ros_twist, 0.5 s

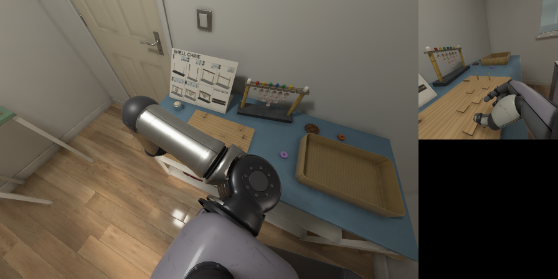R 379 -324 884, 12 -84 -53, -98 -17 4, 17, tips 13 19 105, 13 59 106, 6 37 63, -9 34 55. Base. Head -55 58. Camera 91 -58 1491, 30 -43 -85, -82 -57 0

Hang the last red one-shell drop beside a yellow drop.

twist: {linear: {x: 0.059, y: 0.071, z: -0.047}, angular: {x: -0.04, y: -0.01, z: -0.03}}
gripper: {position: 0.017}
thumb: {thumb_x: 0.000, thumb_y: 0.000, thumb_z: 0.000}
index: {index_x: 0.000, index_y: 0.000, index_z: 0.000}
middle: {middle_x: 0.000, middle_y: 0.000, middle_z: 0.000}
ring: {ring_x: 0.000, ring_y: 0.000, ring_z: 0.000}
cmd_vel: {linear: {x: 0.000, y: 0.000}, angular: {z: 0.000}}
head: {pan: 0.00, tilt: 0.00}
